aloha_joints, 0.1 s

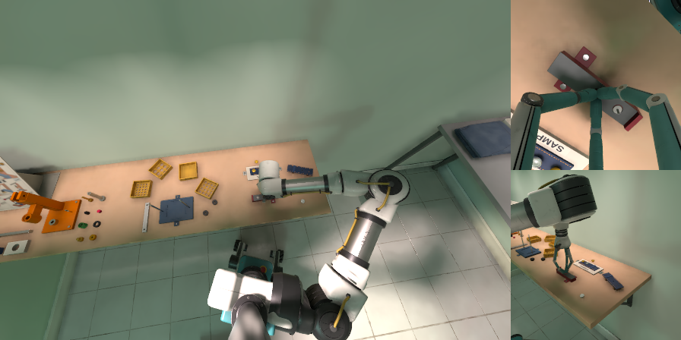R joints 115 23 -109 127 96 -71 -19, 447 25 36, 0 0 -100, -50 87 0, 0, tips 0 -4 199, 5 4 199, -6 4 199. Torso joints 252. Base. Camera 150 9 954, 42 10 -90, 22 -98 0
[2.010, 0.394, -1.901, 2.222, 1.682, -1.239, -0.334, 0.00, 0.000, -0.004, 0.199, 0.005, 0.004, 0.199, -0.006, 0.004, 0.199, 0.252, 0.000, 0.000, 0.000]

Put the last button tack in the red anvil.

[2.006, 0.394, -1.905, 2.223, 1.675, -1.236, -0.331, 0.00, 0.000, 0.001, 0.197, -0.002, 0.000, 0.196, 0.002, 0.001, 0.196, 0.252, 0.000, 0.000, 0.000]
